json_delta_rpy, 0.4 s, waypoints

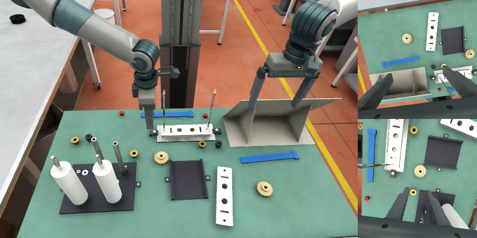R 573 -154 1002, 0 0 -100, 100 0 0, 42. L 627 231 1125, 0 0 -100, 0 -100 0, 128. Base. Camera 1111 -111 1602, -67 7 -74, 7 100 4

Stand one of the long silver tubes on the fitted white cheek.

{"right": {"position": {"x": 71.6, "y": -105.4, "z": 44.8}, "rotation": {"roll": -0.2, "pitch": -0.1, "yaw": 0.0}}, "left": {"position": {"x": -2.8, "y": 27.2, "z": -16.9}, "rotation": {"roll": 0.1, "pitch": 0.0, "yaw": 0.0}}}
